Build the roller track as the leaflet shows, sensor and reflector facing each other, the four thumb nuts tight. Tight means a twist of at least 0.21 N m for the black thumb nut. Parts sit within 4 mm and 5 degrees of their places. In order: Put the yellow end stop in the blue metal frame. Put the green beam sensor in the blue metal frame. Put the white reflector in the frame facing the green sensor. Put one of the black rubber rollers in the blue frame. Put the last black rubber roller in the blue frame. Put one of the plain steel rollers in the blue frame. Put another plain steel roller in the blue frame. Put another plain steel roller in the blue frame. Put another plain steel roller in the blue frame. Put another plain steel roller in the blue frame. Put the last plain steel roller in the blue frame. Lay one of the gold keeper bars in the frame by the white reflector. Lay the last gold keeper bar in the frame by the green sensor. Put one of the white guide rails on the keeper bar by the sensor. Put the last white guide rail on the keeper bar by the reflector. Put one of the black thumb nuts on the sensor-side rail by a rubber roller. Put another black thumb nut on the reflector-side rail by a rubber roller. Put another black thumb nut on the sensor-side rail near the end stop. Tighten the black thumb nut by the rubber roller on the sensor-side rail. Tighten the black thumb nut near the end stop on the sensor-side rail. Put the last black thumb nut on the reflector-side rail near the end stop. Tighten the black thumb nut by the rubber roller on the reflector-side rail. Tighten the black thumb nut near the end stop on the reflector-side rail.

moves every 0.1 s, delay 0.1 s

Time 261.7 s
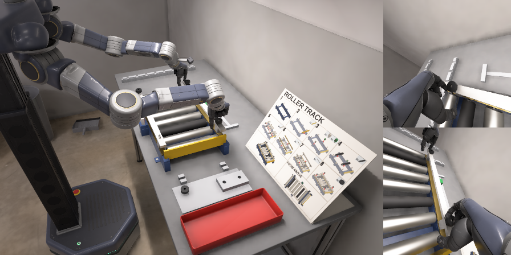C538 R524667475499600500530500595033t515514624i517581626m507543574r490540566l479539560e452610414 L488668564500600500462500408033t515486624i514419626m506457574r490460566l478461559e405621568

R513500485i497501500 L511499485
R502498483i500496500 L503497483i501502500
R493497484i501495500 L494497484i500504500
R487498487 L486499487i500505500
R482499494i501496500e492501483 L482500492i499508500
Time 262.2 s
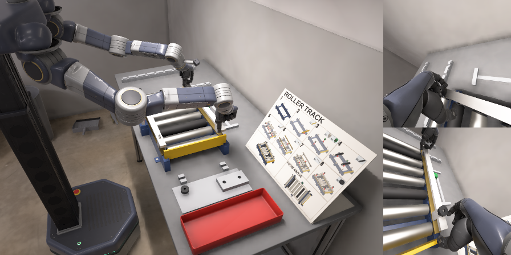C538 R529668467500600500531500595034t515514624i514582626m507543574r490540566l479539560e451610411 L492668556501600500461500408036t515486624i517413625m506457574r490460566l478461559e407621564

R480499500i502496500 L479500501i499508500e492505511
R481499509i502497500 L480500510i498505500
R485499517i502500500 L486500517i498501500
R494500520i501502500 L495501519i498499500
R503501518i500505500 L503502519i498496500
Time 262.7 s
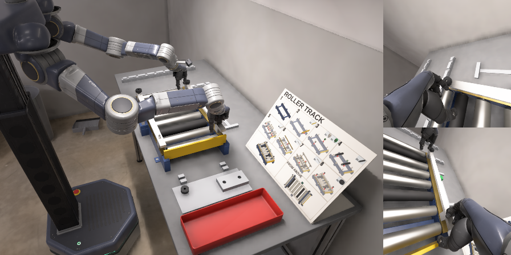C538 R520668469500600500531500595029t515514624i516573625m507543574r490540566l479539560e449611407 L484668559501600500461501408029t515486624i516426625m506457574r490460566l478461559e402624570

R510500514i500508500 L510501513i498495500
R516500508i499510500 L515500508i499493500
R519500501i498509500 L517500500i500493500
R519500492i498506501 L518500492i501496500
R513500486i497501500 L513499486
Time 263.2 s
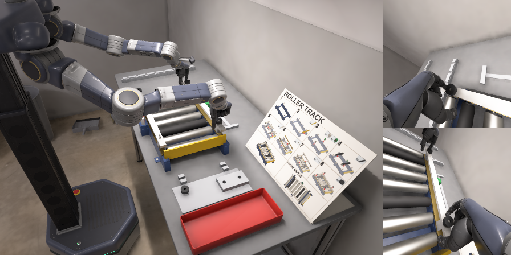C538 R525668475499600500530500595033t515514624i517582625m507543574r490540566l479539560e452610414 L488668564500600500462500408033t515486624i513419625m506457574r490460566l478461559e405621569

R505499483i498498500 L506498482i502503501
R496498483i498496500 L497498482i502505501
R487498485i500496500 L488498484i502508500
R482498491i501495500e492502482 L482499489i501511500
R479498499i502493500e493501485 L479499497i499512500
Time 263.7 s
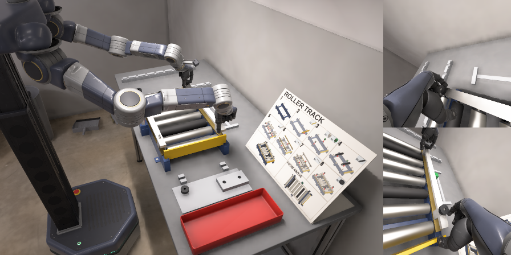C538 R527668466500600500532500595035t515514624i513584625m507543574r490540566l479539560e450610409 L491668556501600500460500408035t515486624i518415626m506457574r490460566l478461559e407622565

R480498509 L479500507i499508499
R485499517i502498501 L485500514i498502499
R494501519i501500501 L490500514i498498500
R502501519i501504501 L490499507i498496501e494501509
R504500517i500509501 L493494502i499496500
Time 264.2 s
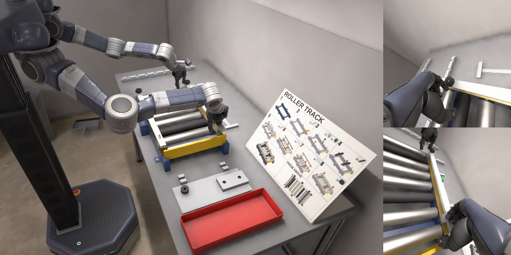C538 R520668471500600500531500595027t515514624i516570625m507543574r490540566l479539560e449611408 L483668559501600500461500408030t515486624i515424625m506457574r490460566l478461559e401625571

R500498514i499512501 L502487501i500498500
R498493508i498511500 L512487507
R501487500i499505499 L519493517
R506486497i499499499 L519499520
R510492503i500497500 L515504515
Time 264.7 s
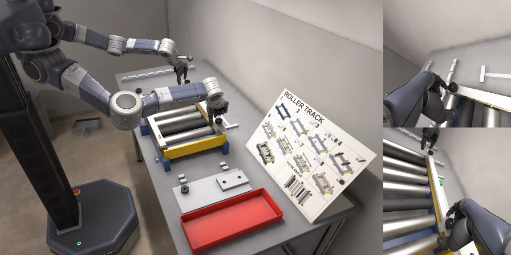C538 R521665475500600500531500595033t515514624i515582626m507543574r490540566l479539560e450610409 L487664563500600500461500408032t515486624i515421625m506457574r490460566l478461559e404621571

R512499508 L509507508
R511504509 L503510503
R507507507 L499509501
R502509503
R499508501
